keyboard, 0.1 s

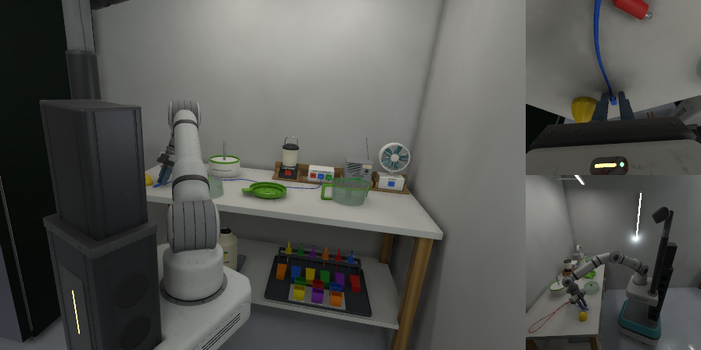R -407 433 1224, -28 88 -37, 80 0 -60, 18. Base. Camera 452, 2 30 95, 100 -6 0

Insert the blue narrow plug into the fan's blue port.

> a4 s5 q1
